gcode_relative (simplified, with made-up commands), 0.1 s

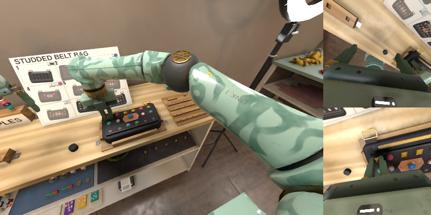R 573 62 911, 0 1 -100, -1 -100 -1, 13. L 561 309 1021, 0 0 -100, 35 -94 0, 110. Base. Camera 181 -30 1282, 67 -27 -70, -37 -93 0

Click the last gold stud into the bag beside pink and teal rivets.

T1 G91 G1 X0.1 Y0.1 Z4.5 A0.0 B0.0 C0.0 S6.8
